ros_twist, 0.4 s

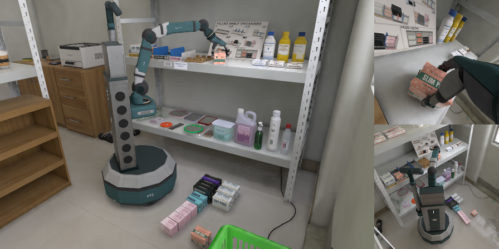R 621 -96 998, 14 22 -97, 85 -52 0, 82, tips 15 -1 125, 21 96 126, 4 96 126. Base. Camera -311 -1660 1253, 36 84 -40, 92 -40 -1

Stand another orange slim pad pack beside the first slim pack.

twist: {linear: {x: 0.000, y: 0.000, z: 0.000}, angular: {x: 0.00, y: 0.00, z: 0.00}}
gripper: {position: 0.076}
thumb: {thumb_x: 0.000, thumb_y: 0.022, thumb_z: 0.000}
index: {index_x: 0.000, index_y: -0.019, index_z: 0.000}
middle: {middle_x: 0.000, middle_y: -0.023, middle_z: 0.000}
cmd_vel: {linear: {x: 0.000, y: 0.000}, angular: {z: 0.000}}
